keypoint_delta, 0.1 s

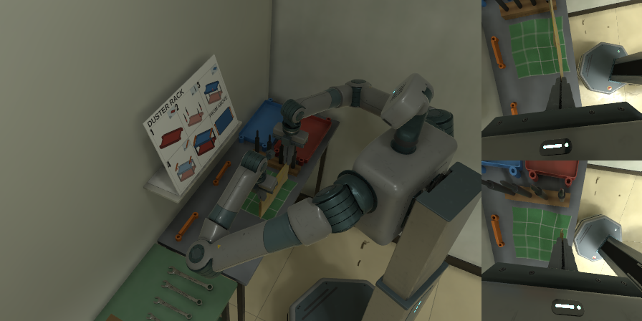R 177 1295 1248, -1 100 0, 87 0 -50, 3. L 68 1291 1059, 14 96 24, 87 0 -49, 2. Base. Camera 1474, -1 72 69, 100 1 0

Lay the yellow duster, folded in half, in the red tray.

R555497547498500503505500499 L555496545496500505504500501 B500500500
